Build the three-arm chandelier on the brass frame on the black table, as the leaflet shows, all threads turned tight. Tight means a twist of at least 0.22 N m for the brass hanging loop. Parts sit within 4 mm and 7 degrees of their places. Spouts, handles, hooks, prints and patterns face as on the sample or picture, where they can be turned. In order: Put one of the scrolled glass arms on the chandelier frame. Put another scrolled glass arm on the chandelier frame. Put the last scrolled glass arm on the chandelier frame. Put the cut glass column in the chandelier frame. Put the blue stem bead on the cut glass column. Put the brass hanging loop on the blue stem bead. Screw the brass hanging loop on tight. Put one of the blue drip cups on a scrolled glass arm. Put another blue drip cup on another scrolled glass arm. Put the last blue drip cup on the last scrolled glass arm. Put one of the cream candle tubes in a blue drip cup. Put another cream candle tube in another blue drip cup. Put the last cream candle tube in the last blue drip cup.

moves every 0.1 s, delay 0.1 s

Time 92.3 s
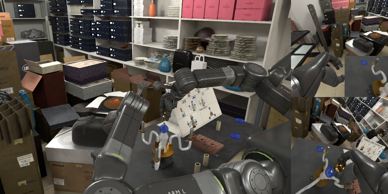C521 R520604467494600498474500597018t515530624i524563625m506564625r490542556l478542551e606559469 L478600432521586546591500458024t515472624i524434625m506434625r490460566l478461560e482581324

R500501498
hold
hold
hold
R501500498503501499500
R501501498504501499500
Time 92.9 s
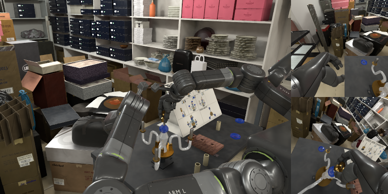C521 R520604466494600498474500597018t515530624i524563625m506564625r490542556l478542551e605559468 L479600432521586546591500458024t515472624i524434625m506434625r490460566l478461560e482581324

R501502498503500499500
R502502499t500512496r500501500
R502504500
R501505500
R501505500
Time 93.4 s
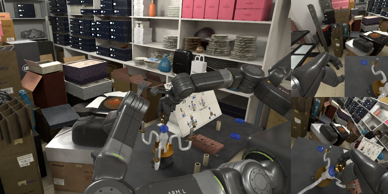C521 R520607466495600502474497597019t515530624i524563625m506564625r490543556l478542551e604560468 L479600432521586546591500458024t515472624i524434625m506434625r490460566l478461560e482581324

R501505499
hold
R501500500
hold
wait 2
R501501500t500507499i500498500m500496499
